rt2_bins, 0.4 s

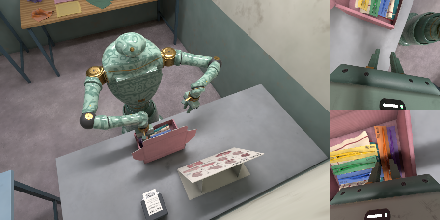R 488 -69 852, 31 0 -95, 0 -100 0, 25. L 420 239 972, -2 -21 -98, -100 -8 4, 30. Base. Camera 1017 -169 2039, -51 21 -84, 38 93 1

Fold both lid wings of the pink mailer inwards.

0 116 124 165 128 128 128 189 128 128 128 128 128 128 185 128 128 128
